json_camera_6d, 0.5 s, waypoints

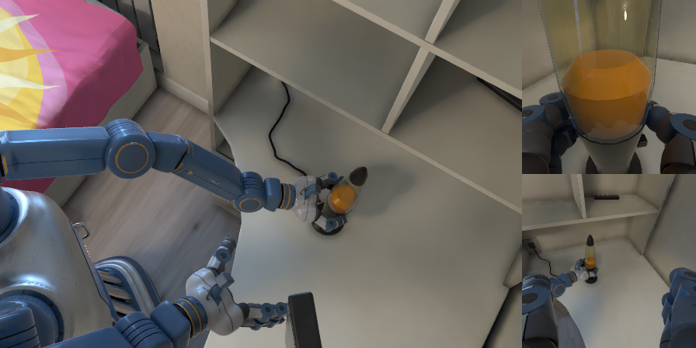R -16 173 1061, 71 -31 63, 59 76 -29, 115, tips 0 -72 116, 15 70 117, -15 70 117. L 179 68 1532, 95 12 29, 0 92 -38, 56, tips 0 41 115, 16 -39 118, -15 -37 116. Camera 1557, 4 -38 -93
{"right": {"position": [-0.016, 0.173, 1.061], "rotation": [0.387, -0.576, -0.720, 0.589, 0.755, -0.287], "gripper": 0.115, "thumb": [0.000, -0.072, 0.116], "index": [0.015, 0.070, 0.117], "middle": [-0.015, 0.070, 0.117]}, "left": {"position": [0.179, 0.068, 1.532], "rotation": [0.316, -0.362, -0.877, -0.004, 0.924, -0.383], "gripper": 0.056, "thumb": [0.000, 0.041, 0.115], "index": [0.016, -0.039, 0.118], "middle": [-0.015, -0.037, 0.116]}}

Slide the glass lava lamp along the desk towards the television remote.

{"right": {"position": [-0.015, 0.173, 1.062], "rotation": [0.388, -0.575, -0.720, 0.589, 0.756, -0.287], "gripper": 0.115, "thumb": [0.000, -0.072, 0.116], "index": [0.015, 0.070, 0.117], "middle": [-0.015, 0.070, 0.117]}, "left": {"position": [0.186, 0.069, 1.537], "rotation": [0.317, -0.360, -0.878, 0.007, 0.926, -0.377], "gripper": 0.042, "thumb": [0.000, 0.023, 0.111], "index": [0.015, -0.024, 0.114], "middle": [-0.015, -0.023, 0.113]}}
